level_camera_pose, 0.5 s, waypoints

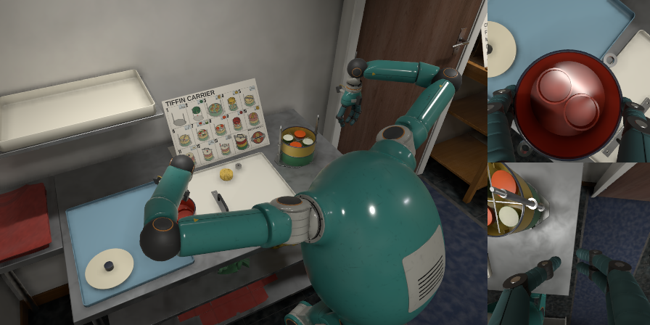R 407 863 1262, 0 100 -1, 83 1 55, 22, tips 0 -20 145, 12 19 147, -12 19 147. L -246 928 843, -27 95 14, 46 -1 89, 126, tips 0 82 141, 12 -80 142, -12 -81 142. Base. Camera 1844, -1 65 76, 100 1 0
R602716565500600499583501555022t500500500i500500500m500500500 L438732461473595514546499589126t500500500i500500500m500500500 B500500500

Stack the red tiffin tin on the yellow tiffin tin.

Rm500501501 L461727486476595518560499580126t500473509i500520507m500522508
